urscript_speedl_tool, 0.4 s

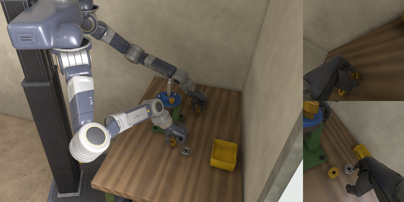R 125 749 743, 0 100 -1, 99 0 12, 32, tips 15 14 124, 15 79 125, 6 43 74, -10 40 66, -21 39 59. L 272 793 1032, 0 100 -1, -99 0 -12, 10, tips 15 -29 124, 15 -63 125, 7 -45 63, -11 -43 56, -22 -42 51. Base. Camera 821, 1 58 81, 100 -2 0

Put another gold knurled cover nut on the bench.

speedl(in_tool([0.056, 0.001, -0.065, 0.00, 0.00, 0.04]), a=5) # right
rq_move(190) # right
set_thumb([0.000, 0.012, 0.000]) # right
set_index([0.002, -0.013, 0.000]) # right
set_middle([0.000, 0.000, 0.000]) # right
set_ring([0.000, 0.000, 0.000]) # right
set_little([0.000, 0.000, 0.000]) # right
speedl(in_tool([0.000, 0.000, 0.000, 0.00, 0.00, 0.00]), a=5) # left
rq_move(235) # left
set_thumb([-0.002, 0.039, 0.009]) # left
set_index([-0.005, -0.040, 0.012]) # left
set_middle([0.000, 0.000, 0.000]) # left
set_ring([0.000, 0.000, 0.000]) # left
set_little([0.000, 0.000, 0.000]) # left
set_base([0.000, 0.000, 0.000])
